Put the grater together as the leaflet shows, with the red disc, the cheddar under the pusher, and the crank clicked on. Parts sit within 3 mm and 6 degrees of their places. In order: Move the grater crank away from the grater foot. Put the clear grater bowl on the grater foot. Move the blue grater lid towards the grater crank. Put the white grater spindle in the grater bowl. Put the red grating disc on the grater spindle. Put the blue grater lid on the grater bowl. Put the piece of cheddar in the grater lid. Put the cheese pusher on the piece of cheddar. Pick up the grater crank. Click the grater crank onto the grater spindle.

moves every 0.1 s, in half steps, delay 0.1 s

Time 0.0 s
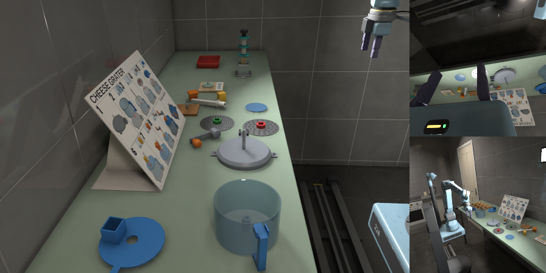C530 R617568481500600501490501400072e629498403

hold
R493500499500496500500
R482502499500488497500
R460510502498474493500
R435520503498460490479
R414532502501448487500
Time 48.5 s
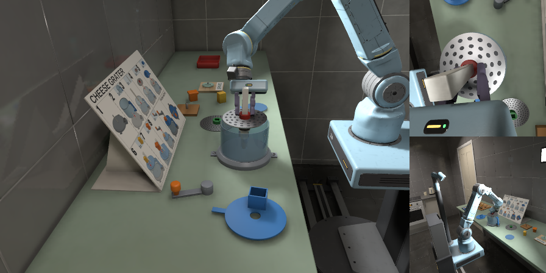C530 R520603457495581442400500508030e585512497

R500524500
R500518500
hold
R500502500
hold
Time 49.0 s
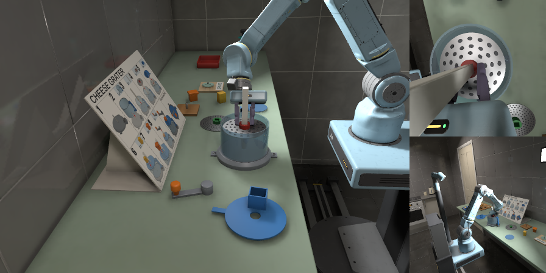C530 R520608457495581442400500508030e583513498

hold
R500502500500500500512
hold
hold
hold
hold
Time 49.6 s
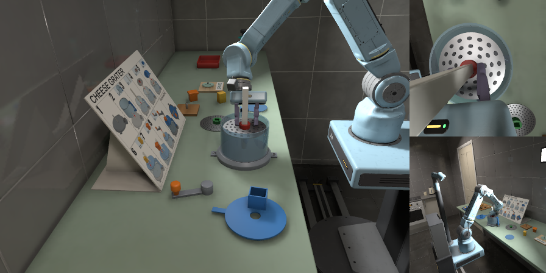C530 R520608457495581442400500508042e583513498

hold
R497488503
R495474506
R498460509
R499450504
R497434486500498500500
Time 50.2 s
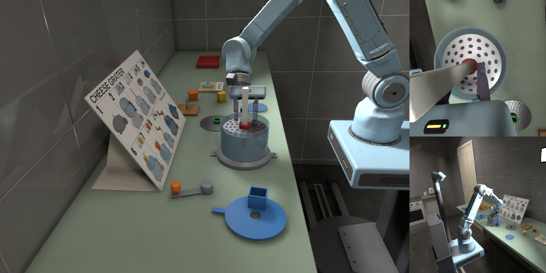C530 R520602458495581442400500508042e587511498

R491420462503496500500
R490424434504490498500
R488436410506484500500
R487456393511476500500
R492476384516466501480
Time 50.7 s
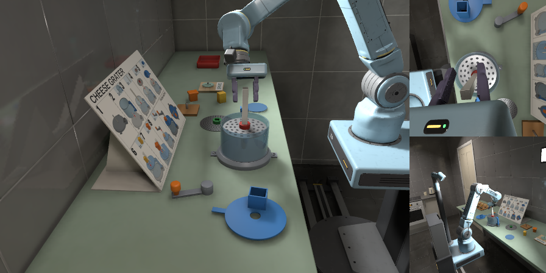C530 R517583442501583445400500499042e589510488

R496502385519456503500
R504522392521448506500
R513538412524442509500
R518550433525438512500
R521558457522438515500
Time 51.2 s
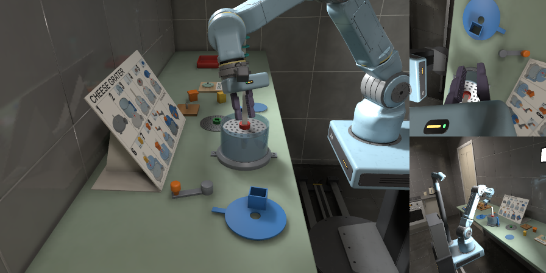C530 R519587415517593467411500454022e578521471

R524564468522436517500
R526566475521436519500
R524566476518438522500
R520566472514440523500
R517558467511448521500
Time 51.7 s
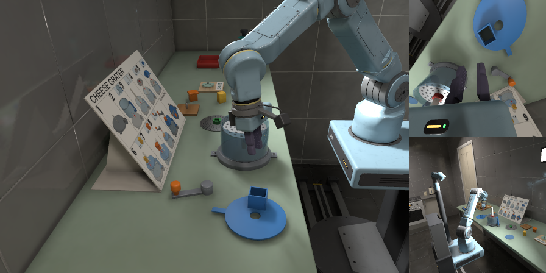C530 R525604407510599494452499412022e578526459

R510544468508464515500
R505528477503480511500
R501512490500490506500
R500504497
hold
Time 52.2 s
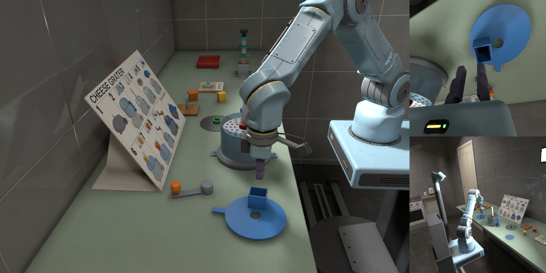C530 R527613401500600499476499403022e578528454

hold
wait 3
R500512500500502500500
R500524500
R500538500
R501544501
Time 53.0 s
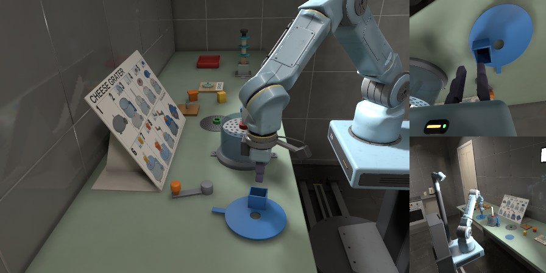C530 R527616401500600499474499403022e577530453

R501544501
R499536501
R500526503
R502518504
hold
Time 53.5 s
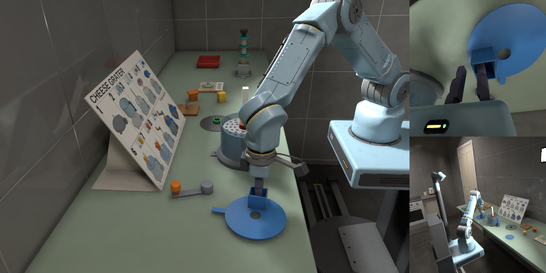C530 R527626401500600499475499403022e575533452

hold
hold
R500500500500502500478
hold
R500500500500500500500
hold
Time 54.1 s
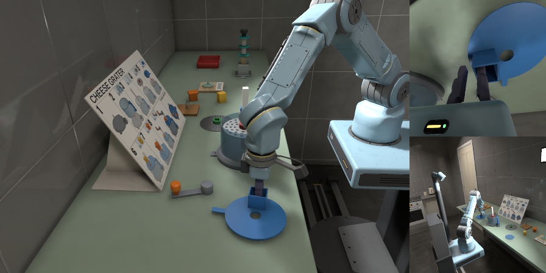C530 R527627401500600499474499404009e575533452

hold
hold
hold
hold
R500484500
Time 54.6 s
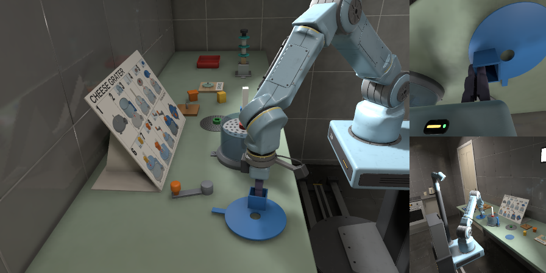C530 R527627401500600499474499403002e575533452

R500462500
R500428506500504500500
R502402513500510500500e528458529
R505384527500520500500
R509384538500528500500
